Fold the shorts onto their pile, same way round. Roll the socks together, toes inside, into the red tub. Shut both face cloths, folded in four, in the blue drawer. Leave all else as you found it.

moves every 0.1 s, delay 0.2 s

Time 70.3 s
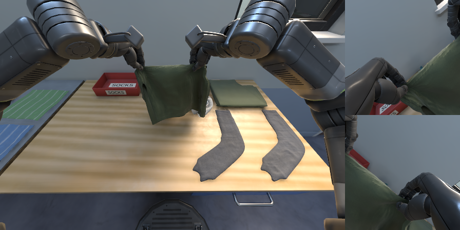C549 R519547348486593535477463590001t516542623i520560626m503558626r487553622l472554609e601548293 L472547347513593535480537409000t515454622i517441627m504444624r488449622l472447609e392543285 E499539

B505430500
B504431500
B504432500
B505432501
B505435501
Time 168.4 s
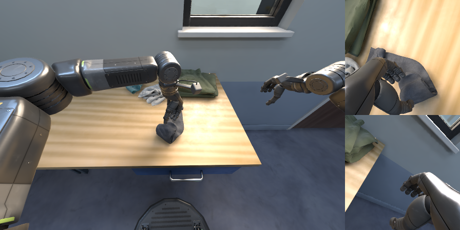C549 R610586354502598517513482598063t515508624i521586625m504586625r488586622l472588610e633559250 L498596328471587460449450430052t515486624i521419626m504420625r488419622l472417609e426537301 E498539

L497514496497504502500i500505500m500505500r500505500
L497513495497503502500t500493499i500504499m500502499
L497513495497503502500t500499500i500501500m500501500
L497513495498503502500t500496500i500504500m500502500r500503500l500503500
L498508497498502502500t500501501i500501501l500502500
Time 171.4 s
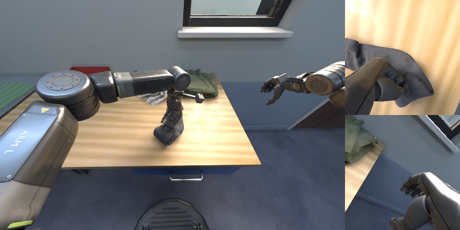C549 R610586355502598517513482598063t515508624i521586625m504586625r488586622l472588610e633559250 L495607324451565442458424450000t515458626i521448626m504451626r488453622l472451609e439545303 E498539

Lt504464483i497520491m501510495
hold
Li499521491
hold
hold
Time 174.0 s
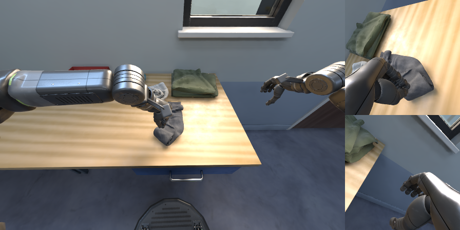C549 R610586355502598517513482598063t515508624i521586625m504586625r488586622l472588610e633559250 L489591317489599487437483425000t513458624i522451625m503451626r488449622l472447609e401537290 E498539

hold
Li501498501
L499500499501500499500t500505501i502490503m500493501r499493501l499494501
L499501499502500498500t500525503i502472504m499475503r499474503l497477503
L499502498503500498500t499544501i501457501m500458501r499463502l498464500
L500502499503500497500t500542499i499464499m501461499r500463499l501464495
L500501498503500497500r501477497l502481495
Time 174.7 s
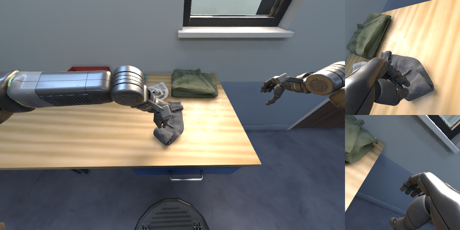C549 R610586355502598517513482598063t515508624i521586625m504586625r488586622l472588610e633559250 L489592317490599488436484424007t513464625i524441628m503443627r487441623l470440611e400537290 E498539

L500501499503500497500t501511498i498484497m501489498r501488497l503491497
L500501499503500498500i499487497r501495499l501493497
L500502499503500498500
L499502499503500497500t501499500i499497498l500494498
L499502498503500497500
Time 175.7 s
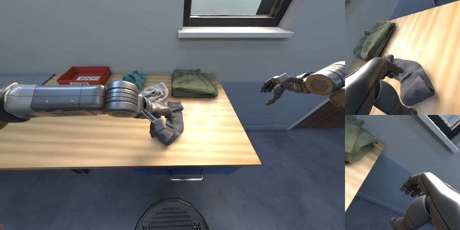C549 R610586355502598517513482598063t515508624i521586625m504586625r488586622l472588610e633559250 L490595317500600499435499424086t515504624i521404627m504402626r488402622l473401605e395542287 E498539

L500501499503500497500
L499501498503500497500e496502497
L499502498503500498500
L500502499503500498500
L500503499503500497500
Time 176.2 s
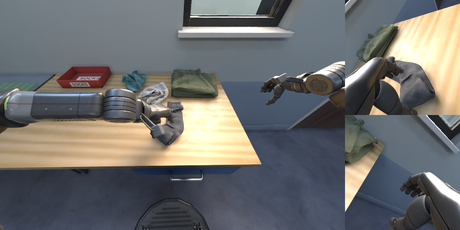C549 R610586355502598517513482598063t515508624i521586625m504586625r488586622l472588610e633559250 L491596317504600504435505424086t515504624i521404627m504402626r488402622l472401605e394544287 E498539

L499502499503500497500
L499502499503500497500
L500502499503500497500
L500502499503500498500
L500501499503500498500
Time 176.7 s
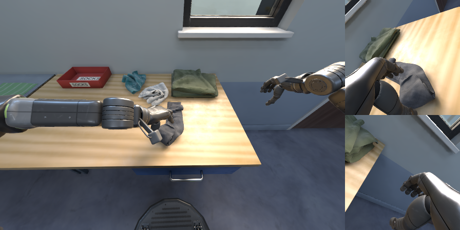C549 R610586355502598517513482598063t515508624i521586625m504586625r488586622l472588610e633559250 L491598317508599509436512424086t515504624i521404627m504402626r488402622l472401605e392547285 E498539

L500502498503500497500
L499502498503501497500
L499502499503501497500
L500502499503500498500
L500502499503500498500
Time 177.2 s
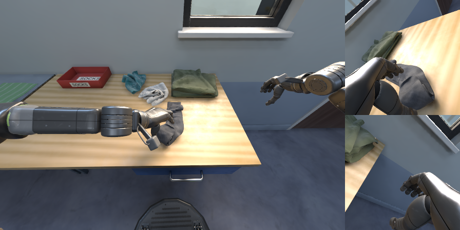C549 R610586355502598517513482598063t515508624i521586625m504586625r488586622l472588610e633559250 L492599317513598515436519426086t515504624i521404627m504402626r488402622l472401605e390551284 E498539

L500502499504500497500
L499502499503500497500t500501501m500499500r500499500
L499505499503500497500
L499508499504500497500i500495498
L499511498505500496500
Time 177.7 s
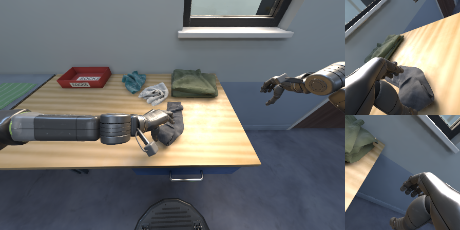C549 R610586355502598517513482598063t515508624i521586625m504586625r488586622l472588610e633559250 L492601317517597519437526427087t515504624i521404627m504402626r488402622l472401605e389554283 E498539

L499511498505500496500i500494499m500499500l500497498
L499511498505500496500t500501500i500495499l500499500
L499511499505500496500t500496501i500497499m500501500e496515494
L499508499503500497500t500500499i500501500m500500499l500499500
Lt500497501m500501500l500501500
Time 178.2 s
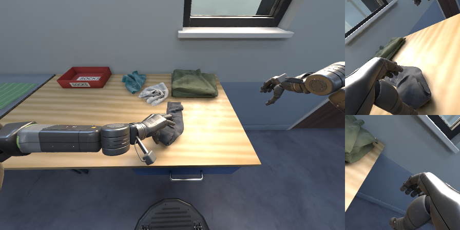C549 R610586355502598517513482598063t515508624i521586625m504586625r488586622l472588610e633559250 L492606317523594527439535429090t515505625i521399626m504401626r488401622l472399604e387563280 E498539

Lt500504499i500499500m500499500r500499500l500499500
Lt500502499i500500499l500501500
Li500501500l500501501
L499500499t500498500i500503500m500502500r500502499l500499499
L499501500497500503500t500496501i500501500l500502501
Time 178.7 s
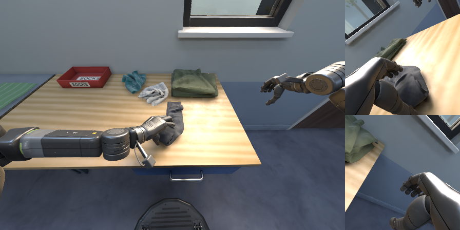C549 R610586355502598517513482598063t515508624i521586625m504586625r488586622l472588610e633559250 L492608317525592529440539430090t515505625i521399626m504401625r487400622l472400604e386565279 E498539

L500503500493500506500t500499500i500499500m500501500r500500499l500501501
L501504501491500508500t500499500i500502500r500502500l499502501
L501505501491500508500t500492501i500504501m500502500r500504500l499501501
L501504501491500508500t501480501i500511501m500506500
L500504500491500507500t501480501i500509501m500506500r500504500l500503501
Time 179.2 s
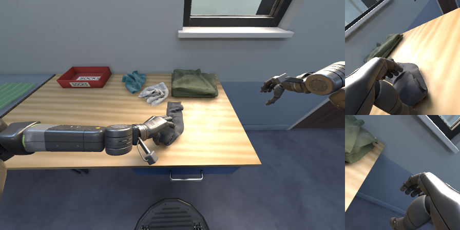C549 R610586355502598517513482598063t515508624i521586625m504586625r488586622l472588610e633559250 L492609317519596522437529428086t515503625i521401626m504402625r488402621l473402606e389561282 E498539

L500503499494500505500t501473499i500514501m500508500r500503500l500503501
L499501499497500503500t501477495i500514499m500510499r500506500l500504501
L498501498498500502500t501476493i500519497m500515498r500509500l500505501
L498501498498500502500t501487495m500513499r500509500l499504500
L498500498499500501500t500502500i500504499m500506500l499500499
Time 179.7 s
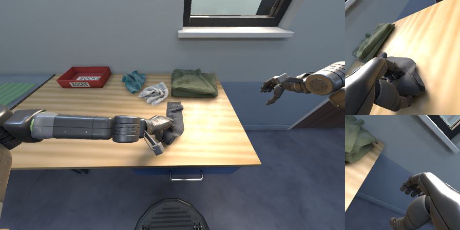C549 R610586355502598517513482598063t515508624i521586625m504586625r488586622l472588610e633559250 L492612317508599510435513425043t516473625i521418627m504412625r488409621l473411609e394556287 E498539

Lt499517503i500497500m500501501r500505500l499501499
L498500498501500499500t498525504i500491501m500497501r500502500l499500498
L498500498t499517503i500495501m500500501r500505500l499503498
L498500498501500499500
L498499498501500499500t500498500i500503500m500504500l500496499
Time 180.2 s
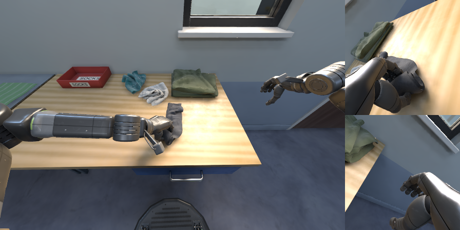C549 R610586355502598517513482598063t515508624i521586625m504586625r488586622l472588610e633559250 L492612317507599509435511425037t516476623i521425625m504422625r488419621l473418611e394555287 E498539

L498500498501500498500t500493499m500501499r500506500l500501500
L498500498502500498500t501483497i500508499m500504499l500506500
L498500498t502474493i500513497m500507498r500505500
L498499498502500499500t503472491i500516496m500509498r500503500l500506500
L499499498502500498500t502479493i500514497m500509499r500504500l500505500
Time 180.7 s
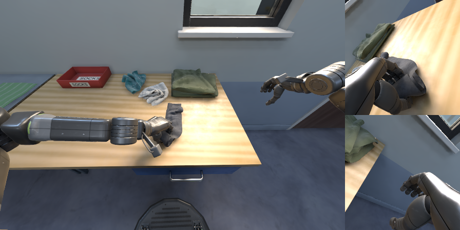C549 R610586355502598517513482598063t515508624i521586625m504586625r488586622l472588610e633559250 L491612316510599511435515425038t515477624i521426625m504423625r488426621l472421609e392557285 E498539

L499499498502500498500i500510498m500507500r500505500l500506500
L499499498502500498500i500511498m500506500r500505500l500506500
L499500498503500498500t501489496i500512497m500506499r500505500l500505500
L499500498503500497500t501489496m500506499r500505500l500504500
L498499498503500497500t501487495i499513496m500506498r500504500l500504500
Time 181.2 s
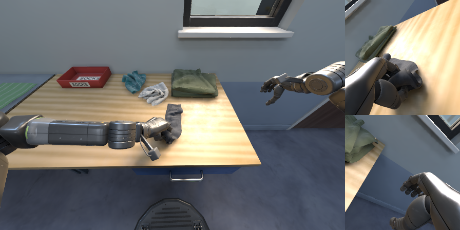C549 R610586355502598517513482598063t515508624i521586625m504586625r488586622l472588610e633559250 L491612316512598514436519426007t517456619i521436624m504433624r488432621l472431609e391559284 E498539

L498499498504500496500r500503500
L498500498504500496500t501486494i499515496m501507498r500503500l500502500e495506494
L498500499505500496500t501485493
L498500499506500495500i500516495l500501500
L499500498506500494500t501484493m500507498r500502500l500502500
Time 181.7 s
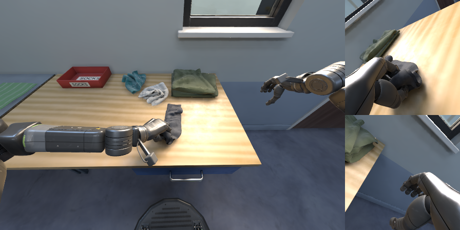C549 R610586355502598517513482598063t515508624i521586625m504586625r488586622l472588610e633559250 L491612316518596520437527427006t517456620i521436625m504435624r488438621l472436609e388562281 E498539

L498499498506500495500i499516494
L499499499504500497500t501483493r500502500
L499499499i499517494m500508497r500502500l500501500
Lt501483492
Lr500502500l500501500
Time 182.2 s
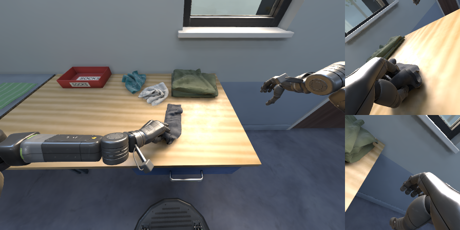C549 R610586355502598517513482598063t515508624i521586625m504586625r488586622l472588610e634559250 L491612316525592529439538430005t517456620i521436625m504436625r488439622l472438609e385568277 E498539

Lt501482492i499518494
hold
Ll500501500
Lm501509497r500502499
Lt501482491i499519493
hold
Ll500501500
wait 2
L500497500497500503500
L501494501492499507500
L501492501489499509500r500502500
L501492501488498510500
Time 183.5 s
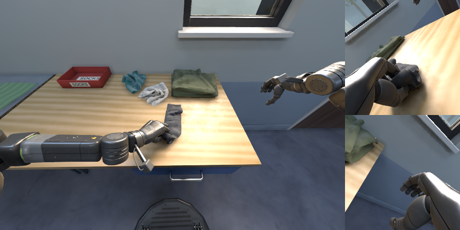C549 R610586355502598517513482598063t515508624i521586625m504586625r488586622l472588610e634559251 L491612316524593528439537430005t517456621i520436626m504437625r487441622l472441609e385567278 E498539

L501492500487498510500t501481491e517469518
L501492501487499510500
L501493501488499510500
L501494501488499510500i500519493m500509497
L501495501488498510500
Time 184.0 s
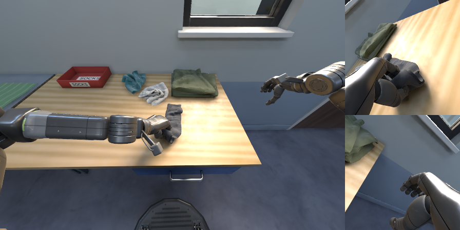C549 R610586355502598517513482598063t515508624i521586625m504586625r488586622l472588610e633559250 L491609316507599508437510423005t517456621i520436626m504437625r487442622l472441609e393552286 E498539

L501495501488498510500
L501496501487498510500t501479490r500502500l500501500
L500497501486498510500
L501497502486497510500
L501497502486497510500
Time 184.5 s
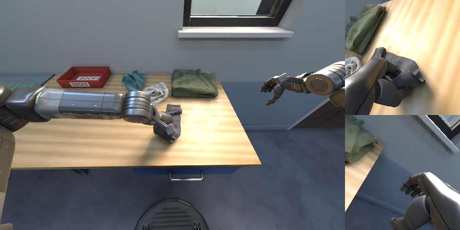C549 R610586355502598517513482598063t515508624i521586625m504586625r488586622l472588610e633559250 L491606316489598486440482422005t517457622i522437625m504438625r487442622l472441609e403544293 E498539

L502498503486497509500i499518494
L501498503486497509500
L502499503486497509500t501477489
L502499503487497510500m500509497l500501500e528498509
L502499503487497510500i498518493r500502499
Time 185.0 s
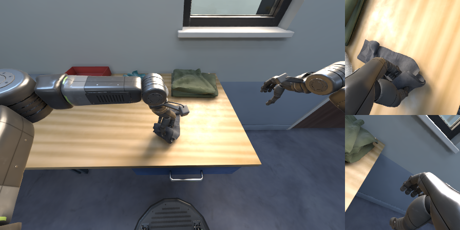C549 R610586355502598517513482598063t515508624i521586625m504586625r488586622l472588610e633559250 L491605316474588460449453428005t517458622i522438626m504438625r487443622l472442609e415541298 E498539

L502499504486497510500
L502501504486496510500t502475488
L502501504486496509500
L502501504489495507500
L502502506493494504500i499518493
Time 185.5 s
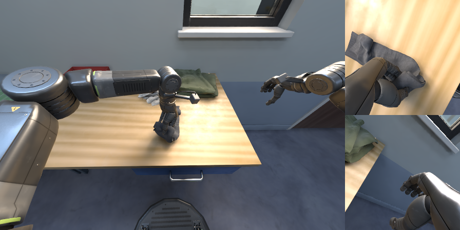C549 R610586355502598517513482598063t515508624i521586625m504586625r488586622l472588610e633559250 L492605318463570439464428440005t517459623i521439625m504439625r487444622l472443609e429542302 E498539

L503504507497492502500l500501500
L503506508497492501500m501509496r501502500
L502505506498494501500
L501502503
hold
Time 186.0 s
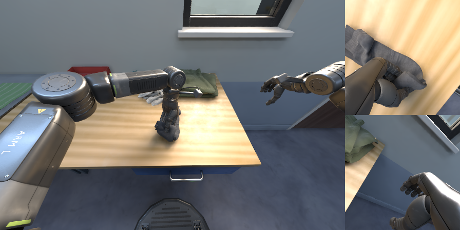C549 R610586354502598517513482598063t515508624i521586625m504586625r488586622l472588610e633559250 L494606321466558426476419447005t517459623i522439625m504439625r487444622l472444609e437546303 E498539

hold
hold
hold
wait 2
L499498499505499498500
L499497500511498495500t501478490i498516494m500508497r500500499l500499500e482489497
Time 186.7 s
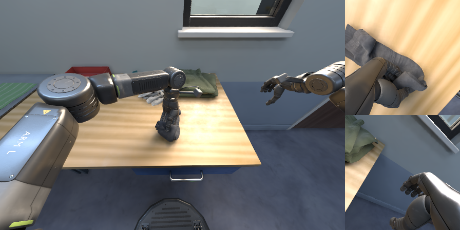C549 R610586354502598517513482598063t515508624i521586625m504586625r488586622l472588610e633559250 L495607322468558425478418447005t517459623i523440625m504439625r488445622l472444609e438547303 E498539

L498497500514497494500t499491497i498509498m500505499r500498499l500497500
L498497499514497494500t498505501i498501500m499500500r500494500l500493500
L499498499513499495500t498508501i499500500m500499500r500494500
L500497500512500495500t498508501
L500498500511500496500t498506500i500500499
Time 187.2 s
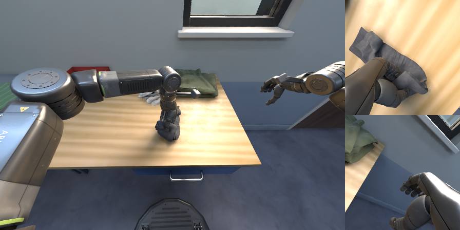C549 R610586355502598517513482598063t515508624i521586625m504586625r488586622l472588610e633559250 L495607323476573437474432431009t516463624i521439626m504439626r488441622l472439609e430543302 E498539

L500498499511500496500t499505500i500498499m500499500r500498500l500498500
L499499500513500495500t500502500m500498500r500498500l500497500
L499499500515500494500t500501500i500496500m500497500r500497500l500496500
L499499500515500494500t500501500i500496501m500497500r500497500l500496500
L500499500514500494500t500502500m500497500r500497500e488494495
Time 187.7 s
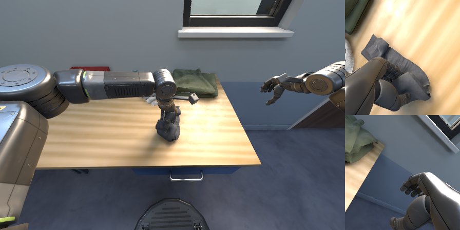C549 R610586355502598517513482598063t515508624i521586625m504586625r488586622l472588610e633559250 L495607324482587454469451419019t515471624i521437625m504437625r488437622l472435609e423540300 E498539

L500500501512500495500t500504500i500496500m500496500r500496500l500496500
L500500501511500496500t500502500i500498500m500498500r500498500l500498500
L500501502510500496500t500504500i500496500m500495500r500495500l500495500
L500500502509500496500t501502500i500498500m500498500r500498500l500498500
L500501502508500497500t501506500i500495500m500494500r500495500l500495500
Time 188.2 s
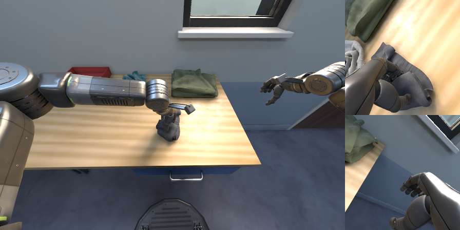C549 R610586355502598517513482598063t515508624i521586625m504586625r488586622l472588610e633559250 L496608326491597477465475410027t514474624i521432626m504432625r488431622l472429609e415539298 E498539

L500501501508500497500t500502500i500498500m500499500r500499500l500499500
L500501502507500497500t500506500i500494500m500494500r500494500l500494500
L500500502506500497500t500502500i500498500m500498500r500498500l500498500
L500494501505500498500t500507500i500495500m500495500r500494500l500494500
L499488500505500498500
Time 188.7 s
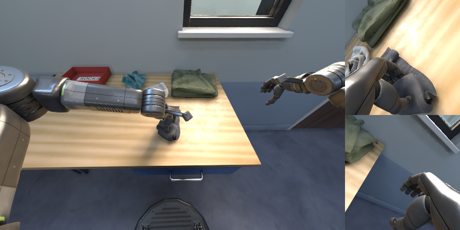C549 R610586355502598517513482598063t515508624i521586625m504586625r488586622l472588610e633559250 L497609327496599489464488407039t515480624i521426626m504426626r488426622l472424609e413540297 E498539

L499484499505500498500t500506500i500497500r500497500e498490497
L499484499505500498500t500501500
L500485499505500498500t500499500
L500485500504500498500
L499485500504500499500
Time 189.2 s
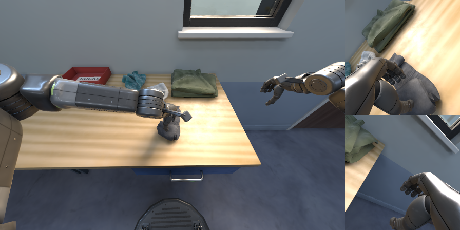C549 R610586355502598517513482598063t515508624i521586625m504586625r488586622l472588610e633559250 L497603328499600497464497407048t515486624i521423626m504423626r487422622l472419609e411537296 E498539

L499485498505500498500
L497487492508500497500
L494490486512500496500
L492493483514500495500
L492494482513500494500
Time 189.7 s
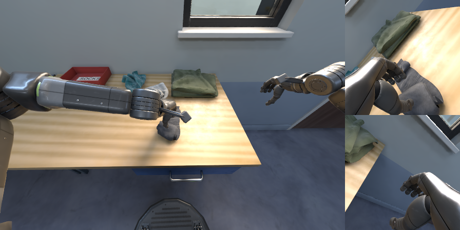C549 R610586355502598517513482598063t515508624i521586625m504586625r488586622l472588610e633559250 L497597327503600508464509407047t515484624i521423626m504423626r487422622l472419609e409535294 E498539

L493493482513500494500e490504495
L493494484512500495500e493504496
L496495489508500497500e497504499
hold
L499499499501500500500
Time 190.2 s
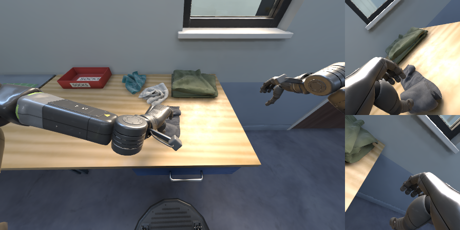C549 R610586355502598517513482598063t515508624i521586625m504586625r488586622l472588610e633559251 L494594320512594531466533412047t515484624i521423626m504423626r487422622l472419609e402538292 E498539

hold
hold
L499499499
L499502498t500501500i500499500m500499500r500499500l500499500
L499506495499501500500
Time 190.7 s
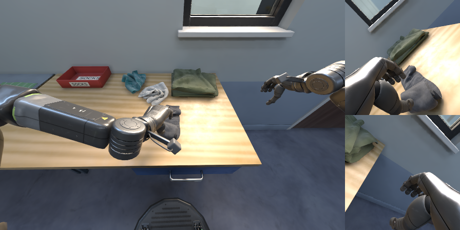C549 R610585355502598517513482598063t515508624i521586625m504586625r488586622l472588610e633559250 L494593319512594532466535412047t515484624i521423626m504423626r487422622l472419609e402538291 E498539

L498510492499502500500m500499500
L497511491499503500500
L498512491499503500500
L498512491499502501500
L499511493500502501500
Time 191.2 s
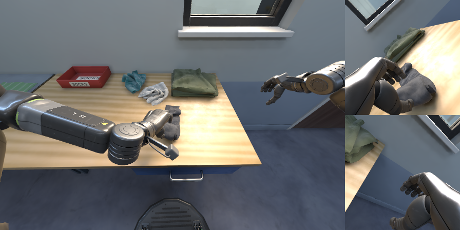C549 R610586355502598517513482598063t515508624i521586625m504586625r488586622l472588610e633559250 L493597316513594531464533413049t515485624i521422626m504422626r487421622l472419609e401541291 E498539

L500511497e501506502
L500512501e502506502
L500511502
L500512502
L500511502
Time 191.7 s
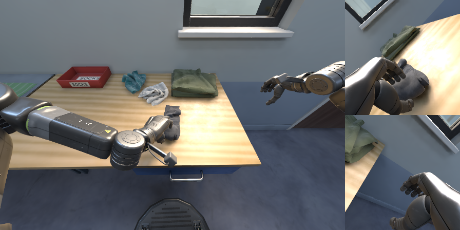C549 R610586355502598517513482598063t515508624i521586625m504586625r488586622l472588610e633559250 L493604315513595530461533414049t515485624i521422626m504422626r487421622l472419609e401545292 E498539

L500511502
L501511502
L501509502t500497500i500502500m500501500r500505500l500505500
L500504502502500499500t500492499i500505499m500503499r500507500l500507500
L500501502503500498500t500495500i500505500m500505500r500504500l500504500
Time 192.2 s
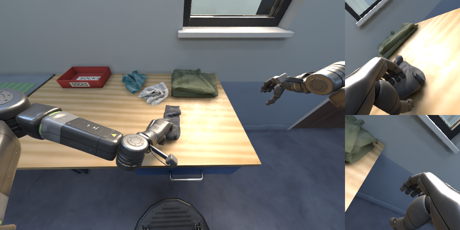C549 R610586355502598517513482598063t515508624i521586625m504586625r488586622l472588610e633559250 L494610316513595530461533414049t515485624i521422626m504422626r487421622l472419609e402550293 E498539

L500500502504500498500t501492499i500505499m500503499r500504500l500504500
L500500501504500498500t501485497i500508499m500504499r500504500l500504500
L500500501504500498500t502475493i499513497m500507498r500505500l500505500e501504500
L500500501505500497500t502474492i499515497m500509499r500504500
L500500501506500497500t502481493i499513497m500509499r500505500l501504500
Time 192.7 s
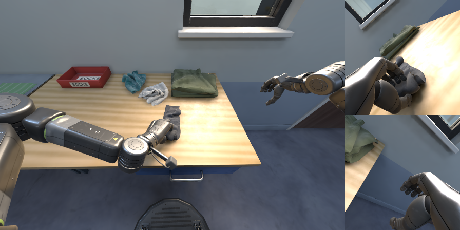C549 R610586355502598517513482598063t515508624i521586625m504586625r488586622l472588610e633559250 L495611318515592535462538416027t516471622i521430624m504427624r487429622l472427609e402553293 E498539

L500501501506500497500t501488496i500510498m500507499r500505500l501505500
L500500502507500497500t501491497i500511497m500507499r500506500l500506500
L500500501508500497500t501490496i500512497m500506499r500505500l500505500
L500500501509500496500m501506499r500504500l500505500
L500501501510500495500t501488495i500513496m501507498r500504500e501513499
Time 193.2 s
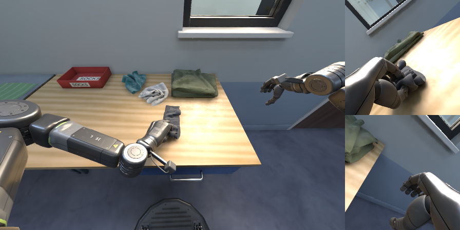C549 R610586355502598517513482598063t515508624i521586625m504586625r488586622l472588610e633559251 L495611320520587545464549421003t517455619i521438624m504437624r487436622l472434609e402558292 E498539

L499502501511500495500t501487494i500514495l500503500
L500502501513500494500t501486494m500507498r500503500l500502500
L499502501516499493500i499515495l500502500
L499502500514500494500t501486494
Lt501485494m500507498r500502500l500502500
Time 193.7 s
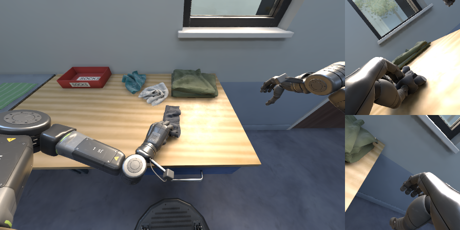C549 R610586355502598517513482598063t515508624i521586625m504586625r488586622l472588610e633559251 L496611321528572564471569434002t517455619i522438625m504439624r487441622l473440609e402568291 E498539

L500500500502500499500i499516494m500508497
Lt501486494r500502499l500502500
Lt501485493i499518494m501509497r500502499
Lt501484493
hold
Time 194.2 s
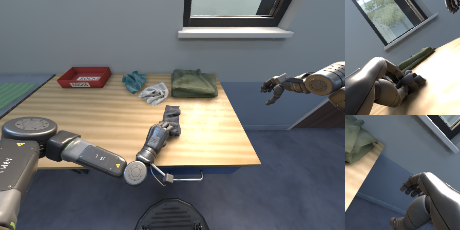C549 R610586355502598517513482598063t515508624i521586625m504586625r488586622l472588610e633559251 L496611321530567568473574439001t517455620i521438626m504439625r487443622l473442609e402571290 E498539

Lt501483492i499518493m500509496r500502500l500501500
Li499519493m500510496r500503500l500502500
Lt501482492
Li498519493
hold
Lt501482491i498520493m500510496
Lr500502499l500501500
Lm501511496
L499498500499500500500t501481491i498521492r501503500
L499495500493500503500l500501500e501486504
L500492501488500505500t501480490m500511495e501477506
L501491501485500506500e501473506
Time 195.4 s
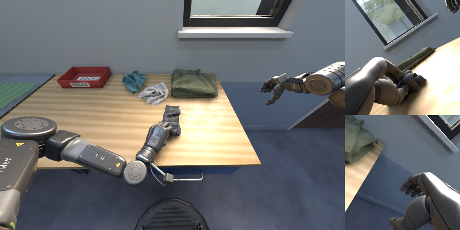C549 R610586355502598517513482598063t515508624i521586625m504586625r488586622l472588610e633559251 L496611321529568567472573438001t518455621i523438626m504440626r487446622l473445609e402571290 E498539

L500491501485500507500r500502499e501473505
L500491501486500507500e502471505
L500491501485500506500i497521492
L500491501485500506500
L500492501485500507500l500501500
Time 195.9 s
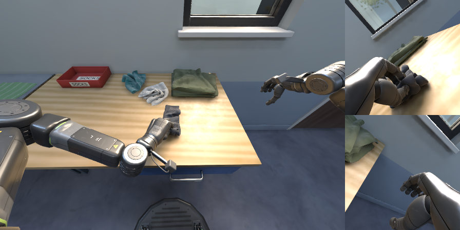C549 R610586355502598517513482598063t515508624i521586625m504586625r488586622l472588610e633559250 L496608321520586547465552422001t518455621i523439626m503441626r488448622l472446609e402558292 E498539

L500492501485500507500m501510496
L500492501485500507500
L500492502484500507500t501478490r500501500e509471501
L501492503483500508500t501478489m501510495
L501493503482499508500i499521492
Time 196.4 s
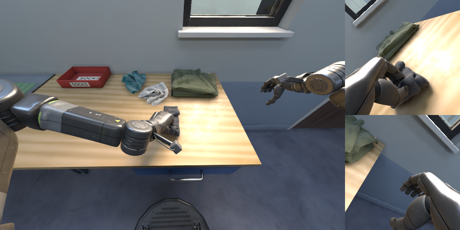C549 R610586355502598517513482598063t515508624i521586625m504586625r488586622l472588610e633559250 L496605322510597523460525412001t517456622i521439626m503442626r488448622l472447609e404544293 E498539

L501493504481500508500
L501493505481500508500
L501493506482500508500
L501495505483500508500
L501496506482499508500e522495507
